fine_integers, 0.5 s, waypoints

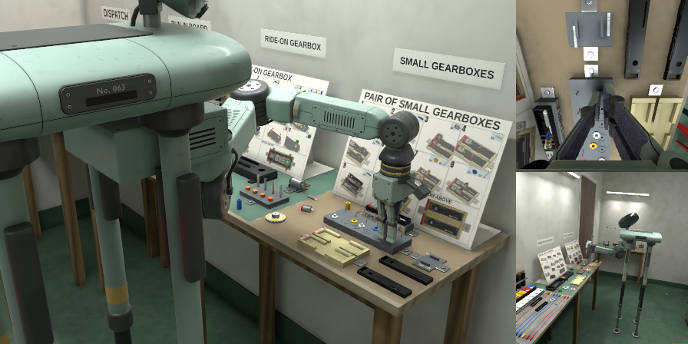R 644 -140 41, 0 0 -100, -100 1 0, 4. Base. Camera -285 -774 628, 60 71 -37, 76 -65 -1
64369,-13965,4066,22076,-22329,-11,396,0,0,0

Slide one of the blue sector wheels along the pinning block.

64332,-14017,3970,22072,-22337,-2,1896,-4,-9,1
